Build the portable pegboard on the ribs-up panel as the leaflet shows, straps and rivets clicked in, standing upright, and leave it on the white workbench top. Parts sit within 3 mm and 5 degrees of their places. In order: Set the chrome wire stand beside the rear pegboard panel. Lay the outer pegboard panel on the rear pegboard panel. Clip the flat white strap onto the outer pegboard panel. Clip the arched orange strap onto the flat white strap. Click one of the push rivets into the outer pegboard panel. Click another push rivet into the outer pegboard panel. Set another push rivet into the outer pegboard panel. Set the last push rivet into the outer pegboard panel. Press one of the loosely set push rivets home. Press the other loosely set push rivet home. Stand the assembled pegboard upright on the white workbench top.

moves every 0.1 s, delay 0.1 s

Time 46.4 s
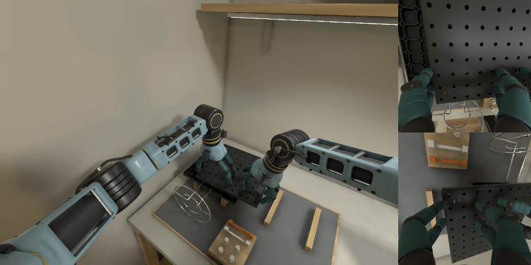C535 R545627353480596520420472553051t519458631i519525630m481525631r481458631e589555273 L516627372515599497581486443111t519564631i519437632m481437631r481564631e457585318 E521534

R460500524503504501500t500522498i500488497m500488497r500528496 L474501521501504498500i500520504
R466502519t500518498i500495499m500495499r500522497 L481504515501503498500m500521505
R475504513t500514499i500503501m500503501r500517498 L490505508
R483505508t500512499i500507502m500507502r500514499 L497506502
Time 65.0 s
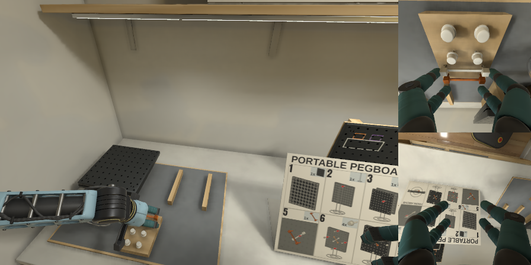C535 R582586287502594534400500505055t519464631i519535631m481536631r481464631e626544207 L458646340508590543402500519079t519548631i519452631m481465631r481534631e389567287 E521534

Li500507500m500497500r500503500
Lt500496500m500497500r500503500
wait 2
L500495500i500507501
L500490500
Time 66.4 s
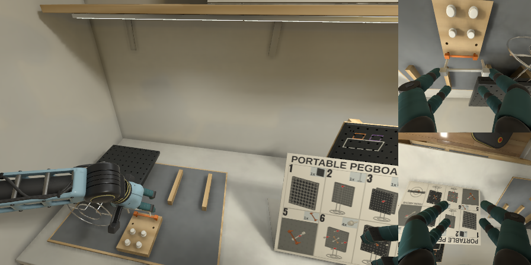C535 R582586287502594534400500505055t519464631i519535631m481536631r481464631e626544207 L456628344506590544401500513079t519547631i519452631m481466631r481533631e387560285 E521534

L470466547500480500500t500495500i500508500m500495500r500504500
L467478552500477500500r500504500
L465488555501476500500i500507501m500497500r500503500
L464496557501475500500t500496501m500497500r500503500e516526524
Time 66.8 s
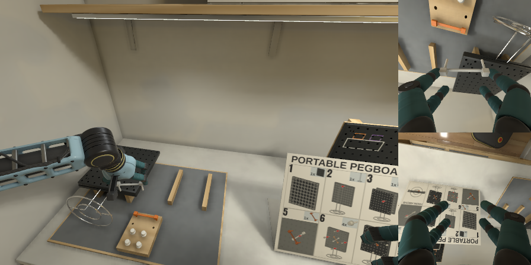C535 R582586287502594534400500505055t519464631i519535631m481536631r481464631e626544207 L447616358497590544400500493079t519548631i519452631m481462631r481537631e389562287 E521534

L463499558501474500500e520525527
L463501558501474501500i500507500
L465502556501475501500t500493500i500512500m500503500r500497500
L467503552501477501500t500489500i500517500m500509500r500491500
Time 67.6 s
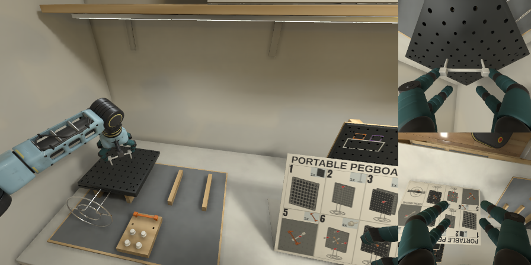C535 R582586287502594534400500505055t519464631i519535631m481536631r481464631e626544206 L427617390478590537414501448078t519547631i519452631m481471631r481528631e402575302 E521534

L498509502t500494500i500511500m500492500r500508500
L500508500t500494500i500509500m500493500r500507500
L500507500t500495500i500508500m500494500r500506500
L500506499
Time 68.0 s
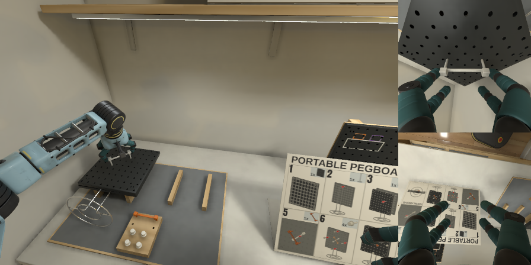C535 R582586287502594534400500505055t519464631i519535631m481536631r481464631e626544206 L426620392476590538416501446079t519548631i519452631m481465631r481535631e403576303 E521534

L500505499i500507500m500497500r500503500
Lm500498500r500503500
Lt500496500m500498500
Lt500496501
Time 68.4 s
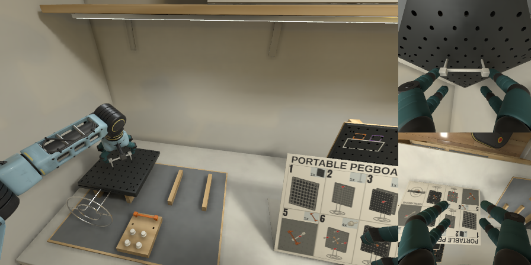C535 R582586287502594534400500505055t519464631i519535631m481536631r481464631e626544206 L426622392476589538416501446080t519547631i519451630m481461631r481539631e403577303 E521534

Li500507501
hold
Lt500494500i500510500m500502500r500498500
Lt500491500i500516500m500508500r500492500
Lt500488500i500520500m500511500r500489500
Lt500490500i500516500m500507500r500493500
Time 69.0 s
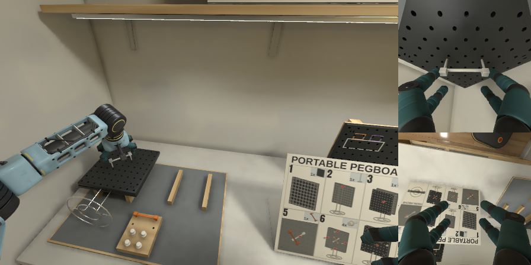C535 R582586287502594534400500505055t519464631i519535631m481536631r481464631e626544206 L426622392476589538416501446079t519547631i519452631m481462631r481538631e403577303 E521534

Lt500492500i500513500m500500501r500499500
Lt500494500i500511500m500496500r500504500
L500500498t500495500i500509500m500494500r500506500
L500501498499500500500i500508501m500494500r500506501
L500502498498500499500r500505500
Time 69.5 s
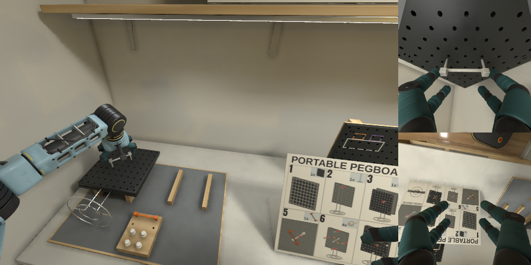C535 R582586287502594534400500505055t519464631i519535631m481536631r481464631e626544206 L426622392476589538416501446079t519548631i519452631m481465631r481535631e403577303 E521534

L500503498497500499500t500496501i500507501m500497500
L500503498497499499500m500498500
L500504498i500507500m500498500r500502500
L500505498t500493500i500511500m500502500r500497500
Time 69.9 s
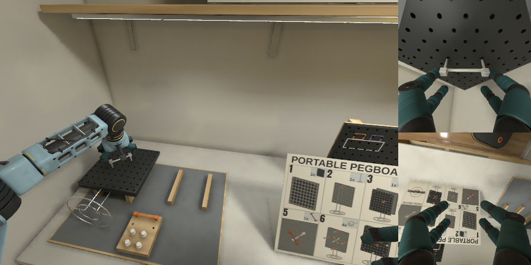C535 R582586287502594534400500505055t519464631i519535631m481536631r481464631e626544206 L426623392477591536416500446080t519548631i519452631m481461631r481539631e404577304 E521534

L499506499t500490500i500517500m500508500r500492500
L499507499t500486500i500522499m500514499r500486499
L498507499500499500500t500488500i500519499m500509499r500491499
L497507499t500491500i500515500m500501500r500499500
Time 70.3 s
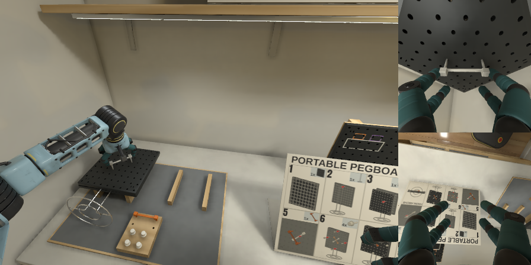C535 R582586287502594534400500505055t519464631i519535631m481536631r481464631e626544206 L426625391477591535416500445078t519547631i519452631m481467631r481533631e404578304 E521534

L497507500500499500500t500492500i500512500m500495500r500505500
L498508499500499500500t500494500i500511500m500493500r500507500
L499509499t500495500i500510500m500493500r500507500
L500509499i500509500m500494500
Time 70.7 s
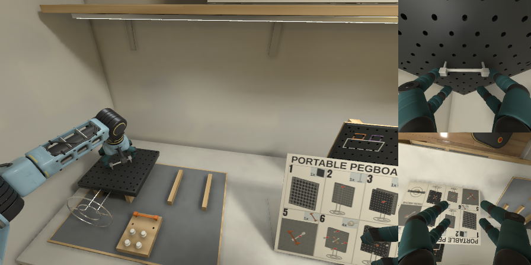C535 R582586287502594534400500505055t519464631i519535631m481536631r481464631e626544206 L425628392477591534417500444079t519547631i519452631m481467631r481533631e404579304 E521534

L500509499t500495501i500508501r500504501
L500509499t500496501i500507501m500497501r500503501
Lm500498500r500503500
Lm500498500
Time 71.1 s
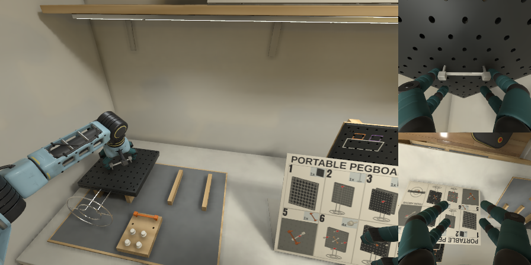C535 R582586287502594534400500505055t519464631i519535631m481536631r481464631e626544207 L425630392476591534417499444079t518547631i519452631m481461631r481538631e405579304 E521534

Lt500495500i500509500m500502500r500498500
L499501499t500493500i500512500m500505500r500495500
Lt500492500i500513500m500506500r500494500
Lt500493500i500511500m500503500r500497500
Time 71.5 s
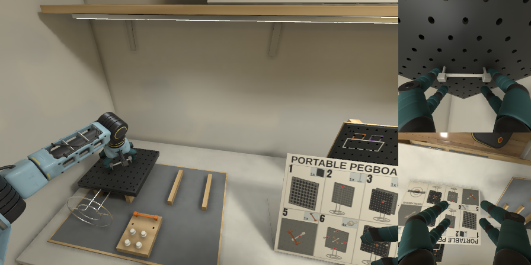C535 R582586287502594534400500505055t519464631i519535631m481536631r481464631e626544207 L425631392476591534417500444078t518547631i519453631m481462631r481538631e405580304 E521534

Lt500495500i500509500m500498500r500501500
L499500499t500496500i500508500r500503500
L500499499i500507501m500496500r500504500
L500498499t500497501m500497500
Li500506501r500503500
L499497500m500498500
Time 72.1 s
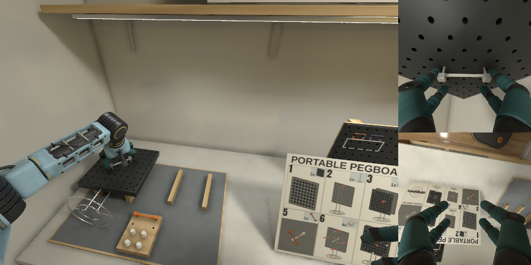C535 R582586287502594534400500505055t519464631i519535631m481536631r481464631e626544207 L425631392476591534417500444078t518547631i519453631m481461631r481538631e405580304 E521534

Lm500499500
L498498500t500493500i500512500m500504500r500496500
L498499500500499500500t500490500i500517500m500510500r500490500
L498499500t500489500i499518500m500510499r500490499
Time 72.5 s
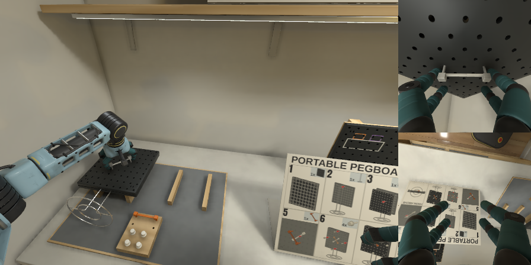C535 R582586287502594534400500505055t519464631i519535631m481536631r481464631e626544206 L425630392476591534417500444078t518547631i519453631m481460631r481539631e405579304 E521534

L498499500t500492500i499514500m500504500r500496500
Lt500494500i499511500m500498500r500502500
Lt500495500i499510500m500495500r500505500
Lt500496500i499508500m500494500r500506500
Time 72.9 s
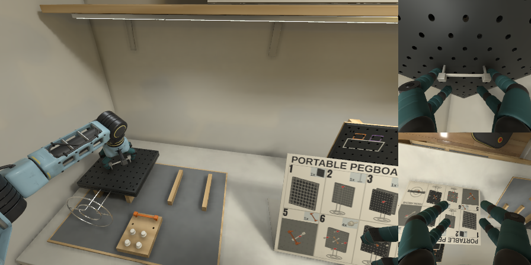C535 R582586287502594534400500505055t519464631i519535631m481536631r481464631e626544206 L424630392476591534418499443077t518546631i519453631m481468631r481532631e405579304 E521534

Li499507500m500495500r500505500
Li499507500m500496500r500504500
Lt500496500i499506500m500497500r500503500
Li499506500m500497500
Lt500497500r500502500
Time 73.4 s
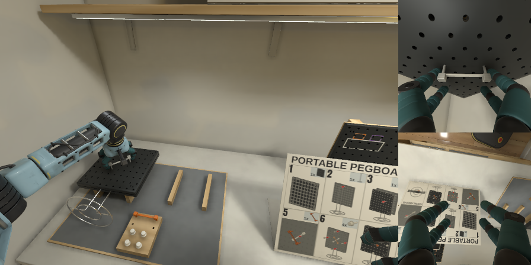C535 R582586287502594534400500505055t519464631i519535631m481536631r481464631e626544206 L424630392476591534418499443078t518547631i519452630m481460631r481539631e405579304 E521534

hold
Li499506501
L501499499
Lr500501500
L502500499m500499500
hold
L501501499i499506500m500501500r500499500
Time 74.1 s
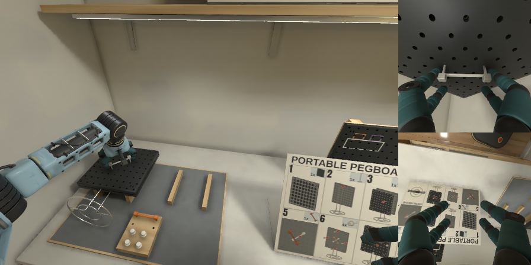C535 R582586287502594534400500505055t519464631i519535631m481536631r481464631e626544206 L424630392476591534418499443078t518547631i519453631m481459631r481540631e405579304 E521534

Lt500495500i499508500r500498500
L500502499t500496500i500506500
Lt500499500i500502500r500500501
Lt500501500i500498500m500498500r500502500
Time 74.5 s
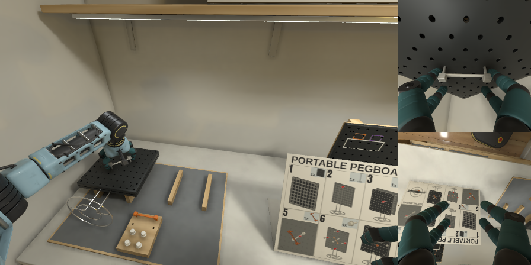C535 R582586287502594534400500505055t519464631i519535631m481536631r481464631e626544206 L425631392476591534418499443078t518547630i519453631m481460631r481539631e405580304 E521534

Lt500503500i500496500m500496500r500505500
Lt500505500i500494500m500493500r500507499
Lt500509500i500490500m500488500r500513500
Lt500508500i500490500
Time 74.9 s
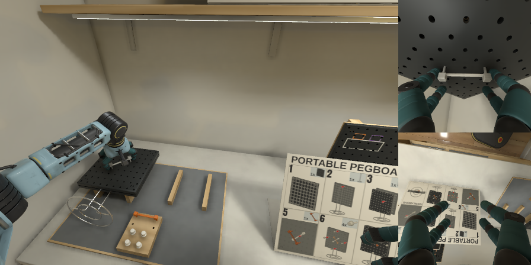C535 R582586287502594534400500505055t519464631i519535631m481536631r481464631e626544207 L425631392476591534418500443084t518550630i519450631m481456631r481543631e405580304 E521534

Lt500506500i500492500m500493500
Lt500500501
Lt500496501i500502501
Lt500493501i500510502m500508501r500492501
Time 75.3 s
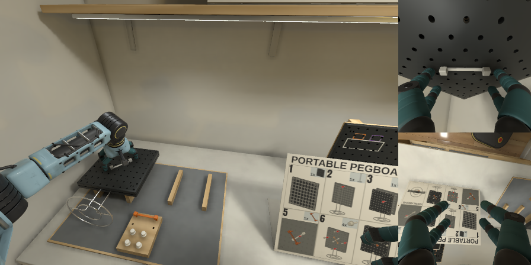C535 R582586287502594534400500505055t519464631i519535631m481536631r481464631e626544206 L425631392476591534418500443102t518558631i519440631m481447631r481553631e405580304 E521534

Lt500487502i500521503m500518501r500482501
Lt500482502i500530502m500527500r500473500
Lt500486501i500523501m500517500r500483500
Lt501491499i500513499m500507499r500493499
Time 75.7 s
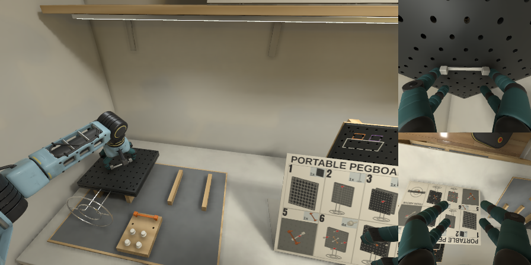C535 R582586287502594534400500505055t519464631i519535631m481536631r481464631e626544207 L425630393476591534418500443079t518548632i519452633m481466632r481534632e405580304 E521534

L499502499t501499499i500500499m500489499r500512499
L500501499t500501499i500498499m500485499r500515499
L500499499
L500497499
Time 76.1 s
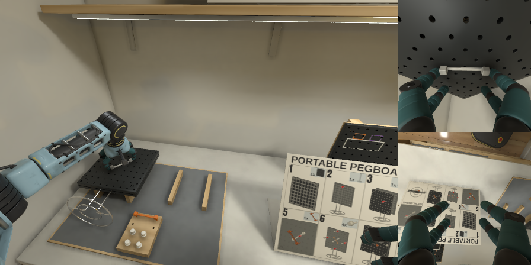C535 R582586287502594534400500505055t519464631i519535631m481536631r481464631e626544207 L425631392476591534418500443082t518549631i519451632m481459631r481541631e405580304 E521534

L500496499
L500492498501500501500
L501489497502500501500
L501487496503501502500i500501500m500501500
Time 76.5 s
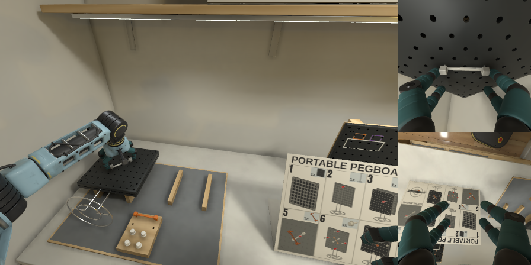C535 R582586287502594534400500505055t519464631i519535631m481536631r481464631e626544206 L425629392476591534418499443083t518549631i519450632m481455631r481545631e405579304 E521534

L501488496
L501491497
hold
hold
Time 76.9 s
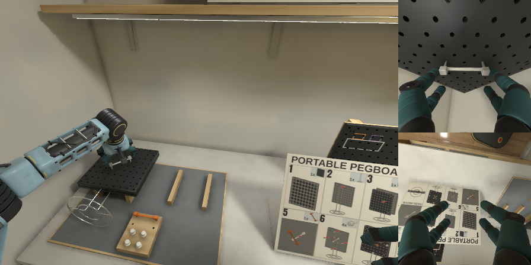C535 R582586287502594534400500505055t519464631i519535631m481536631r481464631e626544206 L425626392475590536417500444082t518549631i519450632m481456631r481545631e404578303 E521534

Lt500496500i500505500m500504500r500496500
Lt500486500i500521500m500519499r500480499
Lt500475498i500538495m500536493r500464493
Lt500467495i500550488m500543486r500456486
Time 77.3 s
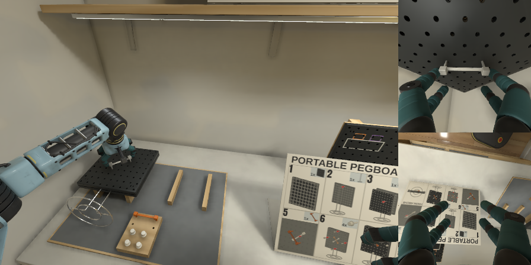C535 R582586287502594534400500505055t519464631i519535631m481536631r481464631e626544206 L425626391475590536417499444078t518547631i519452632m481466631r481534631e404578303 E521534

Lm500530489r500470489
L500501498t501468494i500547488m500512495r500488495
L500503499t501475497i500537493m500495503r500506503
L500506499t500482499i500528497m500487506r500513506
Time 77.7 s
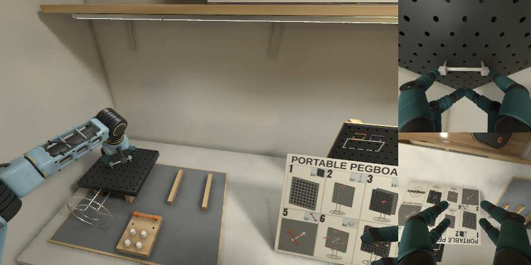C535 R582586287502594534400500505055t519464631i519535631m481536631r481464631e626544206 L425626391475590536417499444077t519545630i519452631m481494624r481506624e404578303 E521534

L500509499t500486500i500523499m500483506r500517506
L500511498t500489500i500520499m500484504r500516504
L500511498t500491500i500517499m500487502r500513502
L500509498t500492500i500515500m500490501r500510501
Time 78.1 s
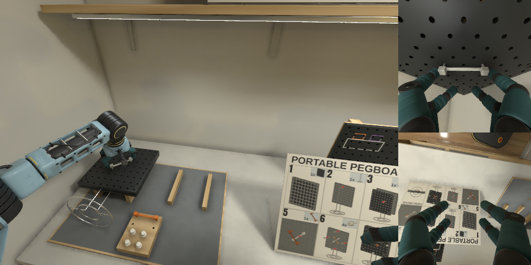C535 R582586287502594534400500505055t519464631i519535631m481536631r481464631e626544206 L425629391475590536417499444078t519545631i519451631m481477630r481523630e404579303 E521534

L501507499501500500500i500513500m500492501r500508501
Li500515500m500497500r500503500
Lt500488500i500521500m500504500r500496500
Lt500483500i500527499m500512498r500488498
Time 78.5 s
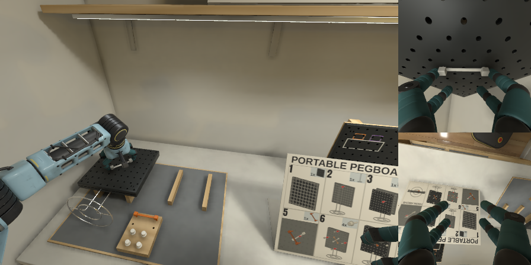C535 R582586287502594534400500505055t519464631i519535631m481536631r481464631e626544207 L425631392475589537417500444079t518546630i519451630m481470630r481531630e404580303 E521534

Lt500479499i500532497m500516497r500484497
Lt500481499i501529498m500509498r500490498
Lt500485500i501523499m500499500r500501500
Lt500490500i500516500m500495501r500505501
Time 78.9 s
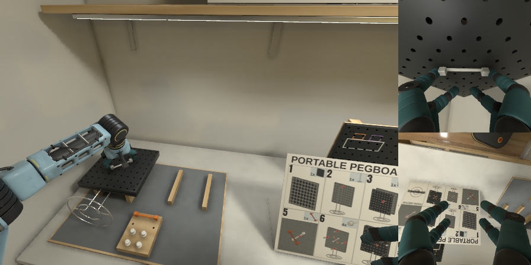C535 R582586287502594534400500505055t519464631i519535631m481536631r481464631e626544207 L425631392475589537417500444078t518546630i519452631m481483628r481518628e404580303 E521534

Lt500496500i500505500m500498500r500502500
L501501499t500501500i500499500
L500500499t500503500i500497500m500499500r500501500
L500499499t500501500i500499500m500501500r500499500
Lt500502500i500497500m500498500r500502500
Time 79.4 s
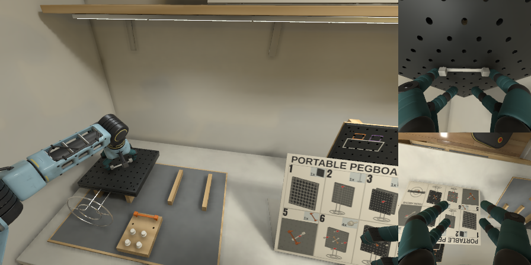C535 R582586287502594534400500505055t519464631i519535631m481536631r481464631e626544207 L425631392475589537417500444082t518548630i519450630m481480629r481521629e404580303 E521534

Lt500509500i500490500m500484501r500516501
Lt501515501i500482500m500467503r500533503
Lt501510500i500482499m500469502r500530502
Lt501500500i500495500r500521500
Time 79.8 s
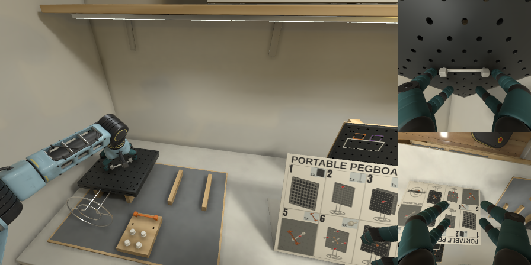C535 R582586287502594534400500505055t519464631i519535631m481536631r481464631e626544206 L425631392475589537417500444101t518558631i519440631m481466631r481535631e404580303 E521534

Lt500495500i500506500m500490499
Li500511501
Lt500498500i500509500
hold
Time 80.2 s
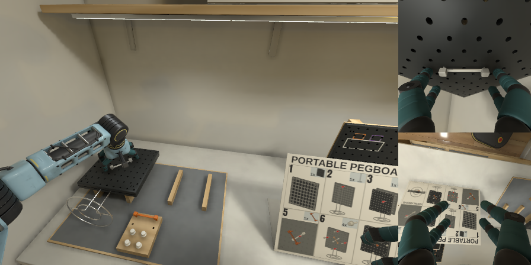C535 R582586287502594534400500505055t519464631i519535631m481536631r481464631e626544206 L425631392475589537417500444102t519557631i519439631m481445631r481555631e404580303 E521534

Lr500501500
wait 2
L501496498
L501493498
L501488498
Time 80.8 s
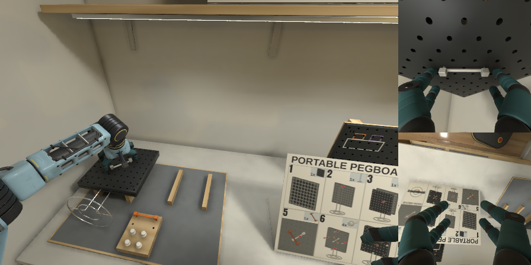C535 R582586287502594534400500505055t519464631i519535631m481536631r481464631e626544206 L425630391475589537417500444096t519556631i519444631m481444631r481556631e404579303 E521534

L502485498
L502485498
L501488498
hold
